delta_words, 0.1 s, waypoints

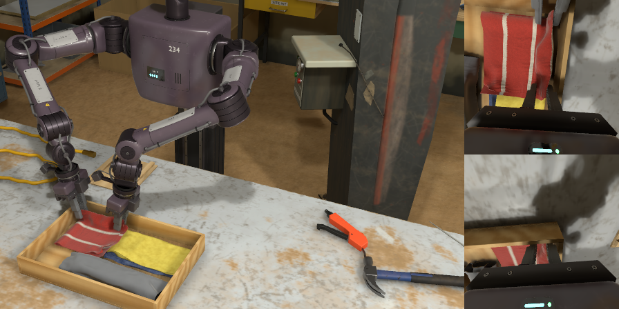R -417 1073 1381, 21 97 -9, 37 0 93, 20. L -293 1074 1333, -17 98 6, 37 0 93, 20. Base. Camera 1114, 2 53 85, 100 -3 0

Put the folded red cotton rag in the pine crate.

R up 25 near 1 L up 26 near 1 B501499500
